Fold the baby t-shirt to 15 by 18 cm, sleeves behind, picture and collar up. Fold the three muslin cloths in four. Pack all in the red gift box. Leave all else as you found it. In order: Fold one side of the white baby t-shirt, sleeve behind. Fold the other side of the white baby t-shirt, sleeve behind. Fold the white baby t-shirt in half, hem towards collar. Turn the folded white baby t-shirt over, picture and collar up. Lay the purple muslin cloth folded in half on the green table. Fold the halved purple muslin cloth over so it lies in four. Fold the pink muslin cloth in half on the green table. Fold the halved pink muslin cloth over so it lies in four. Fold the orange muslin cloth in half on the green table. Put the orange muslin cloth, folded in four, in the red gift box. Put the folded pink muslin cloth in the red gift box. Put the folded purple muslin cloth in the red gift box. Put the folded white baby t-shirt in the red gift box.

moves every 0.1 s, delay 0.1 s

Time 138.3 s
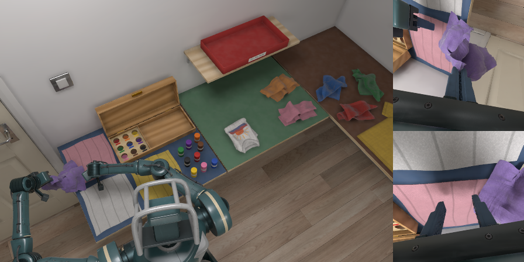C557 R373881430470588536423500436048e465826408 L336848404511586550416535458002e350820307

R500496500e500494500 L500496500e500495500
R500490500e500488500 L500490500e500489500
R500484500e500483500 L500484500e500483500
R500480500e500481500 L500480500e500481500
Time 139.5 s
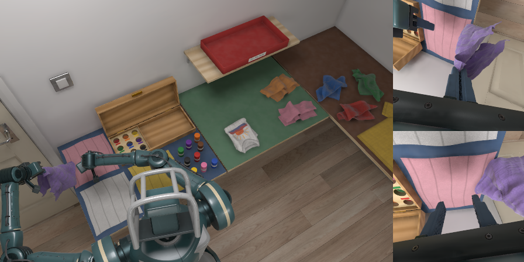C557 R373857430470588536423500436048e465804408 L336824404511586550416535458002e350799308

R500481500e500481500 L500481500e500481500
R500479500e500479500 L500479500e500479500
R500478500e500478500 L500478500e500477500
R500479500e500479500 L500479500e500479500
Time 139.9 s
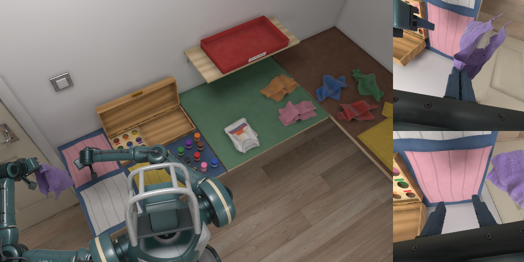C557 R373849430470588536423500436048e465795408 L336815405511586550416535458002e350790308

R500480500e500481500 L500480500e500481500
R500480500e500480500 L500480500e500480500
R501480500e500479500 L500480500e500479500
R500479500e500478500 L500478500e500478500
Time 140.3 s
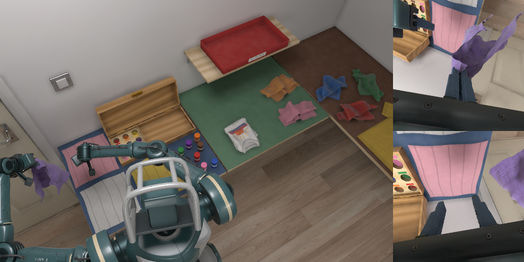C557 R373840430470588536423500436048e465787408 L336807404511586550416535458002e350781308

R500481500e500481500 L500481500e500480500
R500484500e500482499 L500484500e500482499
R500489500e500485499 L500489500e500484499
R500494500 L500494500
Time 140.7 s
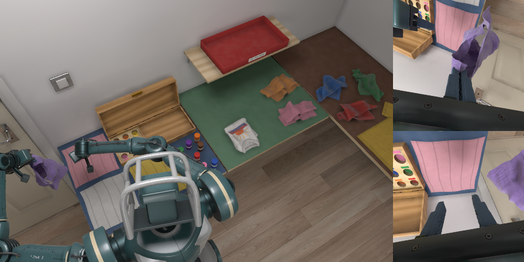C557 R373832430470588536423500436048e465778409 L336799405511586550416535458002e350772308

hold
hold
hold
hold
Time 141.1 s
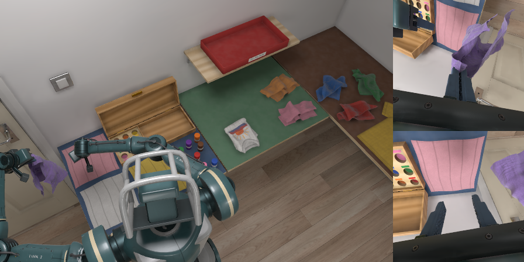C557 R373832430470588536423500436048e465776408 L336798405511586550416535458002e350770307

hold
hold
hold
hold
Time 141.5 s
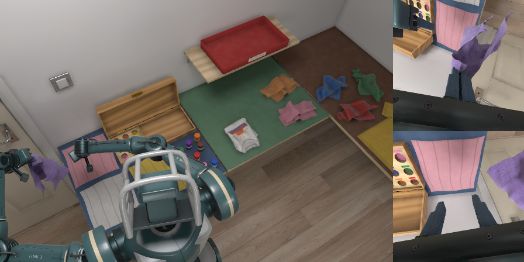C557 R373831430470588536423500436048e465776408 L336798405511586550416535458002e350770307

hold
R507498500500499500500 L502496500499500503500
R515497500501497501500 L504491499499501506500
R524496500502496502500 L507486499499502509500
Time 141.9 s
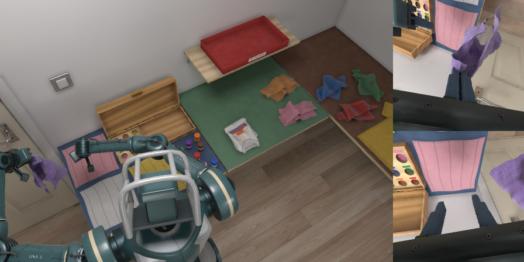C557 R375831430469588536424500435048e466776410 L337797404508587549415532458002e350770307

R530495499502495502500 L509484499498502510500
R532494499502494502500 L511483499498503510500
R531494499501493502500e533490527 L513484500498503510500
R530494498501493502500e533492522 L514484500499503509500e501491501
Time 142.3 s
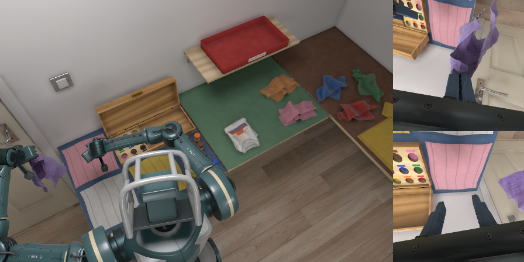C557 R387829430463586537430500429048e480774423 L341790404498588548410519461002e350767307

R530493497502493502500e532493520 L514484499499503508500
R531493496502492502500 L515484498500503508500
R530493496502492503500 L517487499500504507500
R530494496501492503500 L517487499500504506500
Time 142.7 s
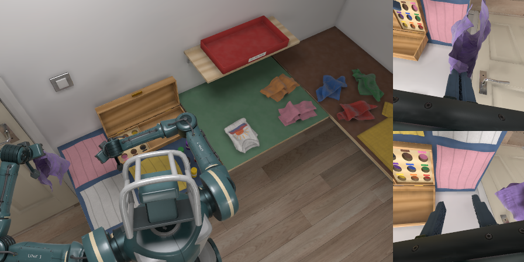C557 R400826429456583535438500422048e494771432 L347784403489587548407507465002e350764308

R529493496501492503500 L518487499501504505500
R529492495502492503500 L518486499502504505500
R528492495502492503500 L519487499502504504500
R528493494502491503500 L520488499502505503500
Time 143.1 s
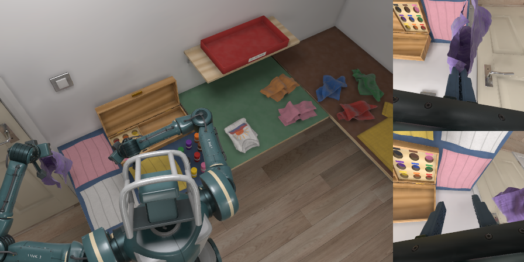C557 R411823427449580532446500416048e510770437 L354779403485586549405501470002e351762308

R528492494501491503500e536494505 L521489499502505502500
R528492493501491503500 L523489499502505501500
R528492493501490503500 L524489499502505501500
R528492492501490504500 L525490499503505501500
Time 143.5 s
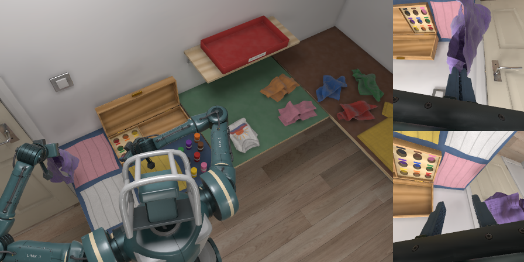C557 R425819424441576526460500408048e525768439 L365773402486583554403499477002e351760308

R528490492501490504500 L527490499503505501500
R527490490501489504500 L529490498503506501500
R527490490501489505500 L530490498502506501500
R527491490501488505500 L531491499502506501500
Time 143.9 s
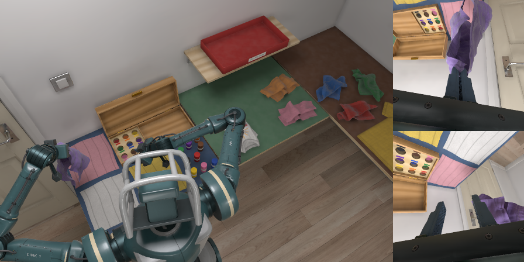C557 R437815420433572517475499403048e542768437 L376769401489581558401498485002e351758310

R527490490501488505500 L532492499503506500500
R526490489500488505500 L534492499503507499500
R525490489500488504500 L533492498503507499500
R520492491501490503500 L527494499503505499500
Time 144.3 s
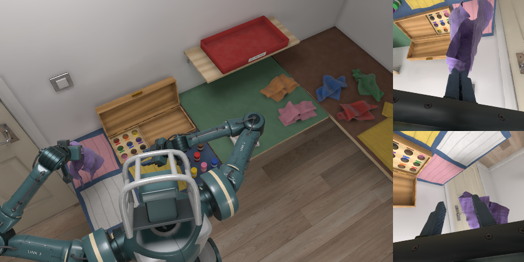C557 R448811416426567505493499400048e561767431 L390766400495578562400498494002e352757313

R514495494501493503500 L519496499502503499500
R507498497 L510499500501502499500
hold
hold
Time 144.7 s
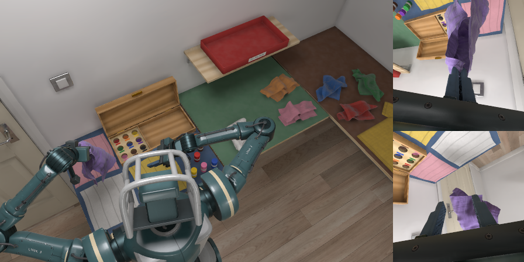C557 R454809413423564499501500400048e570767426 L397764400498577564400499498002e352755316

R499500500
hold
hold
hold
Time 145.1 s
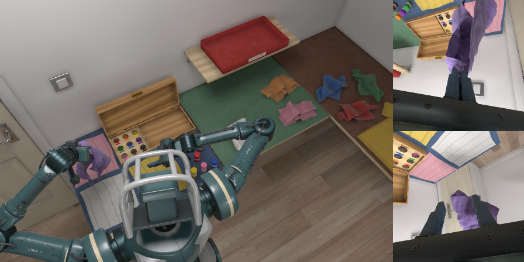C557 R453809413423564499501500400048e570767426 L397764400498577564400500498002e352755316

hold
hold
hold
hold
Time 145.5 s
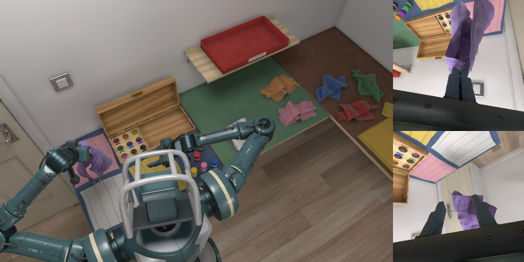C557 R453809413424564499501500400048e570767426 L397764400498577564400500498002e352755316

hold
hold
hold
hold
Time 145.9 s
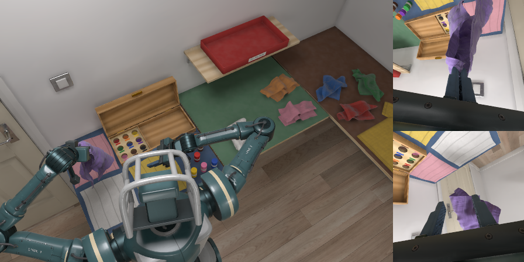C557 R453809413424564499501500400048e570767426 L397764400498577564400500498002e352755316

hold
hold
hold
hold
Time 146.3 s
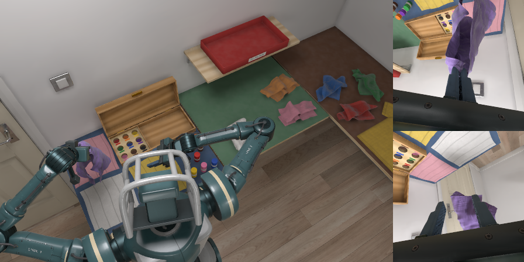C557 R453809413424564499501500400048e570767426 L397764400498577564400500498002e352755316

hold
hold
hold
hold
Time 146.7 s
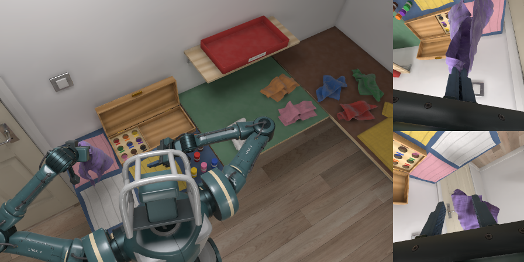C557 R453809413424564499501500400048e570767426 L397764400498577564400500498002e352755316

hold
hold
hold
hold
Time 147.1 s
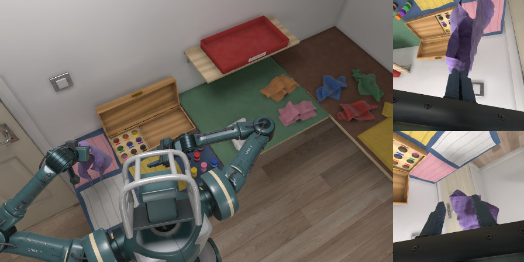C557 R453809413424564499501500400048e570767426 L397764400498577564400500498002e352755316

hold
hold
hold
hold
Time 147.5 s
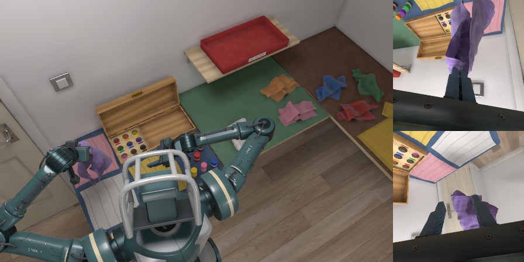C557 R453809413424564499501500400048e570767426 L397764400498577564400500498002e352755316

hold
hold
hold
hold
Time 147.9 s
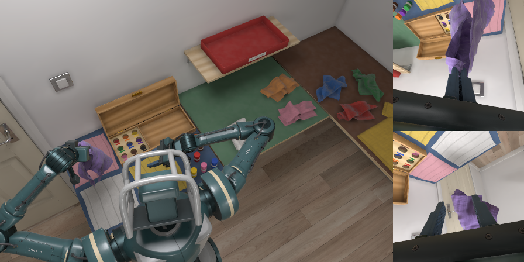C557 R453809413424564499501500400048e570767426 L397764400498577564400500498002e352755316

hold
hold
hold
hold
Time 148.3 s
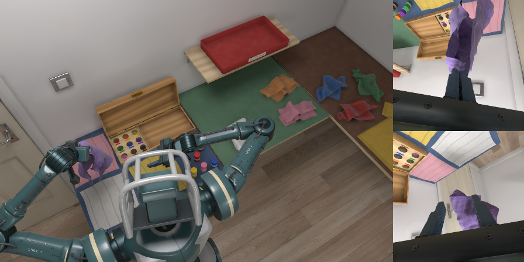C557 R453809413424564499501500400048e570767426 L397764400498577564400500498002e352755316

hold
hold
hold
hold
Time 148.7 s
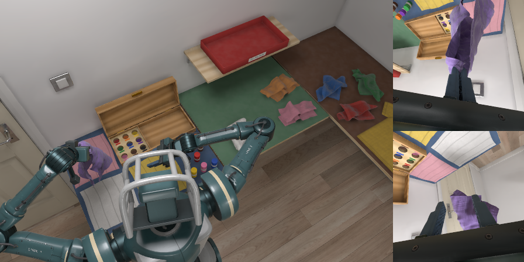C557 R453809413424564499501500400048e570767426 L397764400498577564400500498002e352755316

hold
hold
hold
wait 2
B500498500
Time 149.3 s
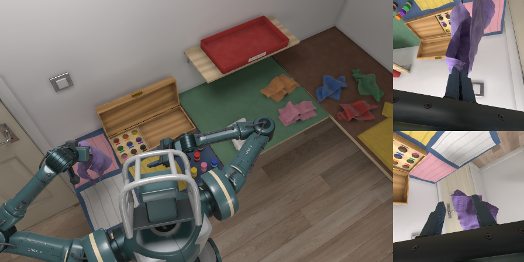C557 R453809413424564499501500400048e570767426 L397764400498577564400500498002e352755316

B500496499
B501494499
B501492499
B501490499
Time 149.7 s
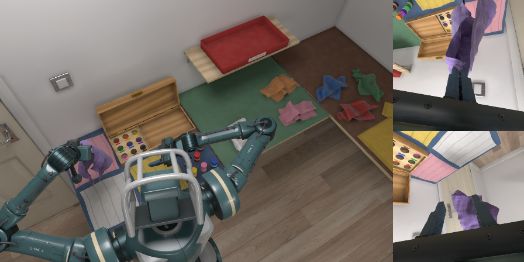C557 R455809414424564499501500400048e571767427 L399764401498577564400500498002e353755317

B501488498
B501487498
B501485498
B502483498
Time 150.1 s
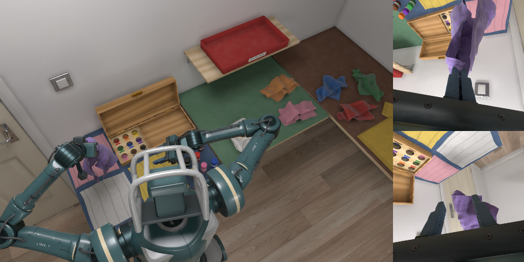C557 R460809418424564500500500400048e576767429 L404764405499577564400500499002e357755320

B502481497
B502480497
B502478497
B502476496
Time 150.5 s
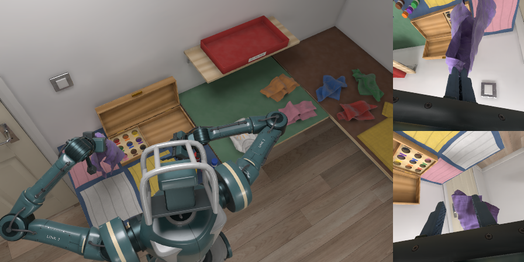C557 R467809423424564500500500400048e583767433 L411764410499577564400500499002e364755326

B502475496
B502473496
B503472496
B503470496
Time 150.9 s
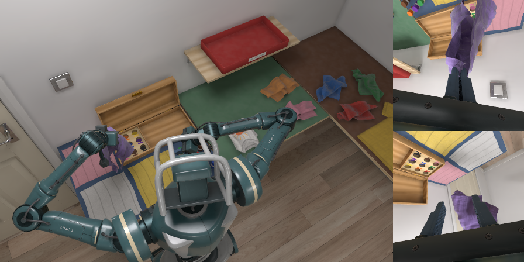C557 R478809429424564501498500400048e593767438 L421764417500577564400500501002e373755333

B503469495
B502468495
B503467495
B503465495
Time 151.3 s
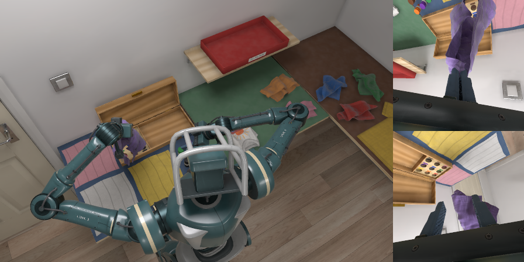C557 R490809437424564502497500400048e606767444 L434764426501577564400500502002e384755342

B503464495
B503463495
B504463495
B504462494
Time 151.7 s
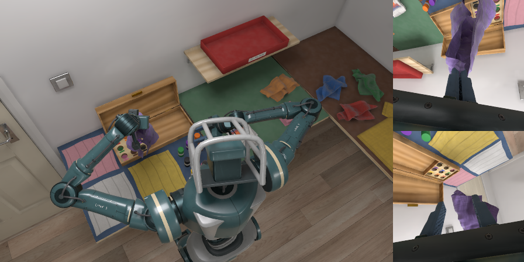C557 R505809446424564503495500400048e620767451 L448764436502577564400500504002e397755353

B503461494
B503460494
B503460494
B504460494
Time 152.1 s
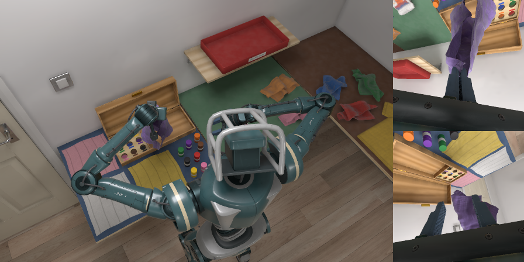C557 R521809455424564505494500400048e636767458 L464764446503577564400499505002e411755364

B504459494
B504459494
B503459494
B503458494
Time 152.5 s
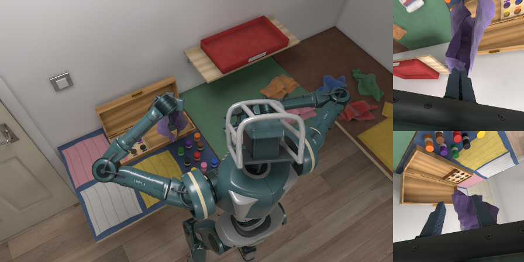C557 R538809464424564506492500400048e653767465 L481764456504577564400500507002e426755375

B504458494
B504458494
B504459494
B503459494
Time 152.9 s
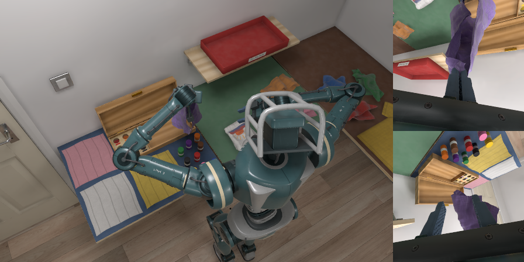C557 R555809474424564508490500400048e670767472 L498764467505577564400500509002e442755386

B503460494
B504460494
B504460494
B504461494
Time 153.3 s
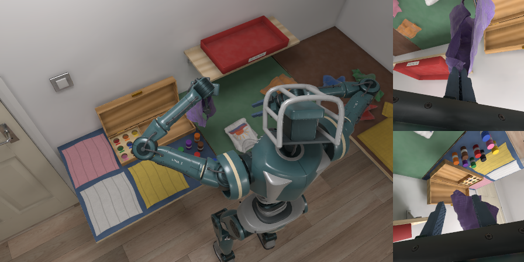C557 R572809482424564509488500401048e687767479 L515764476507577564401499511002e458755397

B503462494
B503463495
B503464495
B503464495
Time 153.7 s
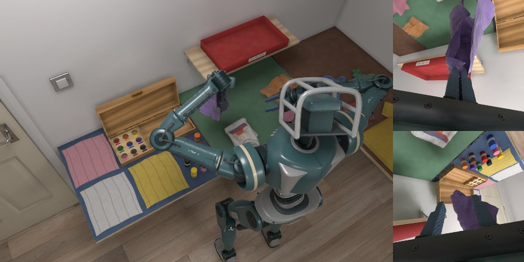C557 R588809490424564510487500401048e704767485 L531764485508577564401499512002e472755407

B503465495
B503466495
B503468495
B503469495
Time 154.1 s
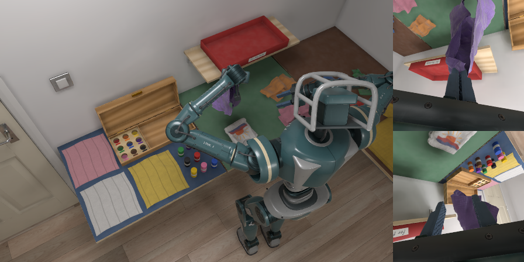C557 R603809497424564511485500401048e718767490 L546764493509577564401499514002e486755416

B503470496
B503472496
B502473496
B502475496
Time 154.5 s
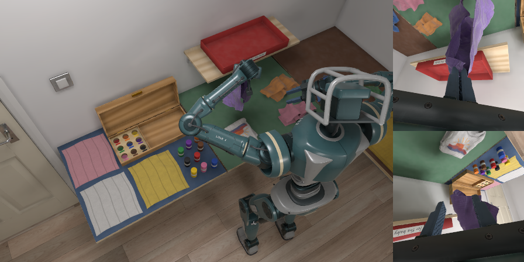C557 R616809503424564512484500401048e731767495 L558764499509577564401499515002e498755423

B502476496
B502478497
B502479497
B502481497
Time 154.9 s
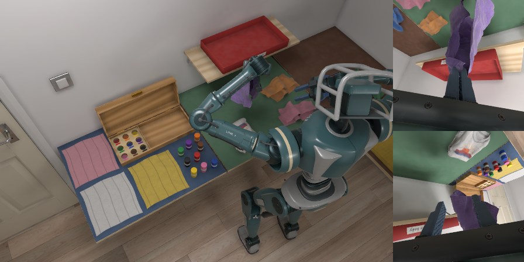C557 R626809507425564513483500401048e742767498 L568764504510577563401499516002e508755429

B502483497
B501485498
B501487498
B501489499
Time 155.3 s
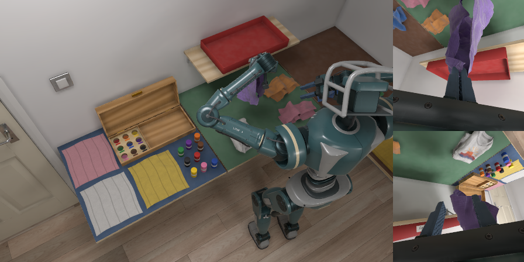C557 R633809510425564514482500402048e749767500 L575764508511577563401500517002e515755433

B501490499
B501492499
B500494499
B500496499
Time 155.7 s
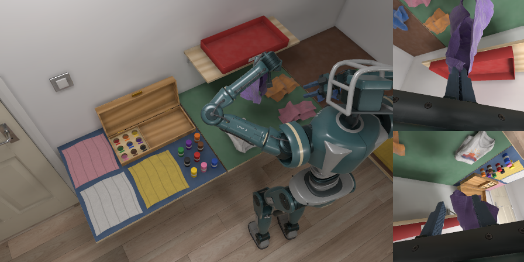C557 R637809512425564514482500402048e753767501 L579764510511577563402499517002e519755435

hold
hold
hold
hold
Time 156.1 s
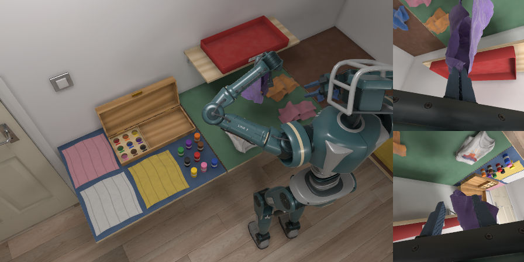C557 R638809512425564514482500402048e755767502 L580764510511577563402500517002e520755436

hold
hold
hold
hold
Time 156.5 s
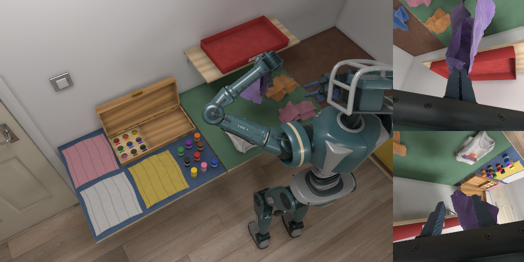C557 R638809512425564514482500402048e755767502 L580764510511577563402500517002e520755436

hold
hold
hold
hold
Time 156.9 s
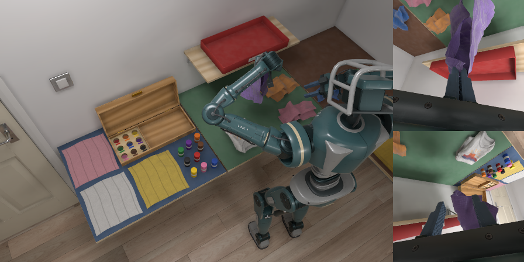C557 R638809512425564514482500402048e755767502 L580764510511577563402500517002e520755436

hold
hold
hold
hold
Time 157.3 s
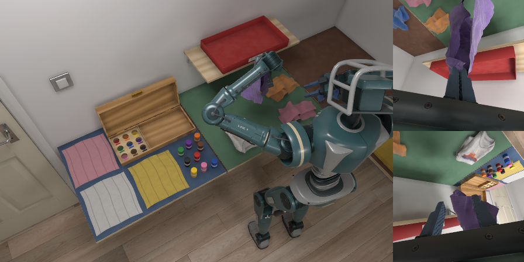C557 R638809512425564514482500402048e755767502 L580764510511577563402500517002e520755436

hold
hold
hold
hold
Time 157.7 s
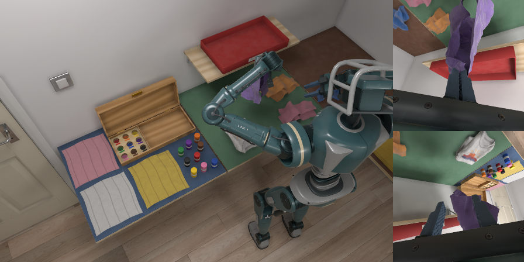C557 R638809512425564514482500402048e755767502 L580764510511577563402500517002e520755436

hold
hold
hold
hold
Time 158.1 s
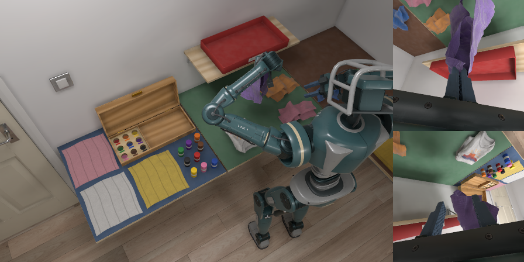C557 R638809512425564514482500402048e755767502 L580764510511577563402500517002e520755436

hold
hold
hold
R500500500500500500512
R499501500500501501500 L500500501500497500500
